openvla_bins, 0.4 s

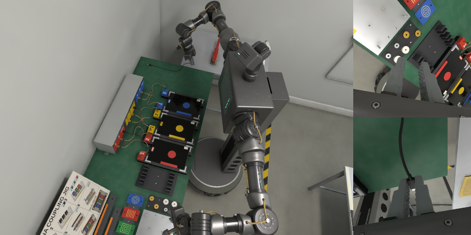R 119 -413 1777, 28 57 77, 29 -82 50, 11. L -26 462 1110, -40 16 90, -21 -98 8, 22. Base. Camera 1475, 5 -51 -86

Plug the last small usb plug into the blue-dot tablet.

85 108 86 128 128 127 1 128 128 128 128 128 128 52 128 128 128
